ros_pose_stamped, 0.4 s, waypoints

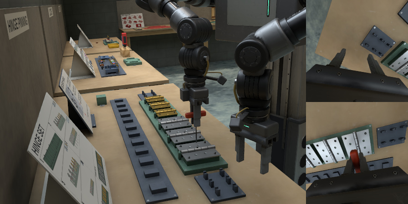R 435 53 131, 0 0 -100, 35 94 0, 15. L 466 307 103, 0 0 -100, -1 -100 0, 66. Base. Camera 1050 781 514, -51 -80 -31, -83 55 -6
right_pose: {position: {x: 0.4346, y: 0.0530, z: 0.1312}, orientation: {x: 0.178, y: 0.984, z: 0.001, w: 0.001}}
right_gripper: {position: 0.0149}
left_pose: {position: {x: 0.4658, y: 0.3067, z: 0.1035}, orientation: {x: 1.000, y: -0.003, z: -0.001, w: 0.001}}
left_gripper: {position: 0.0664}
base: {forward: 0.0000, left: 0.0000, turn_left: 0.000}

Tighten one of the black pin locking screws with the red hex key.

right_pose: {position: {x: 0.4343, y: 0.0557, z: 0.1227}, orientation: {x: 0.166, y: 0.986, z: 0.000, w: 0.000}}
right_gripper: {position: 0.0000}
left_pose: {position: {x: 0.4658, y: 0.3063, z: 0.1036}, orientation: {x: 1.000, y: -0.003, z: -0.001, w: 0.000}}
